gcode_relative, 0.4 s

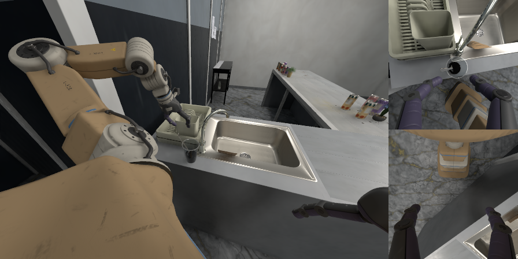R 284 6 311, 0 0 -100, 0 100 0, 126, tips 0 -74 146, 0 74 147. L 235 542 258, 36 11 -93, 61 -78 14, 55, tips 0 41 147, 0 -30 147. Camera 57 81 583, 39 71 -59, 88 -48 0

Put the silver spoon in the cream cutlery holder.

T1 G91 G1 X-0.3 Y-0.3 Z0.0
T2 G91 G1 X-25.2 Y16.4 Z-16.8 A-2.3 B-5.7 C8.4 S32.8
T2 M100 (thumb) 0.0 -11.5 0.0
T2 M100 (index) 0.0 2.3 0.0
